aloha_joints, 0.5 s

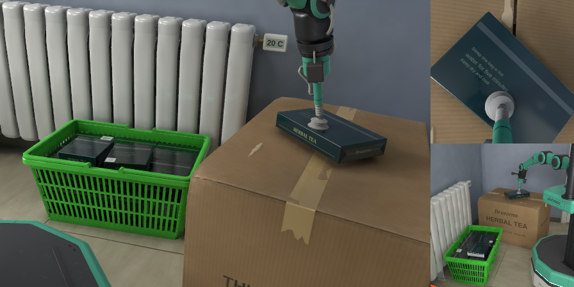R joints 4 80 -6 44 0 45 135, 748 -52 465, 30 -3 -95, 62 -75 21, 0. Torso joints 363. Camera 103 -576 758, 53 75 -40, 83 -55 7
[0.075, 1.403, -0.105, 0.762, -0.003, 0.782, 2.354, 0.00, 0.363]

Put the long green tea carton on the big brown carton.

[0.080, 1.423, -0.103, 0.748, 0.005, 0.772, 2.354, 0.00, 0.363]
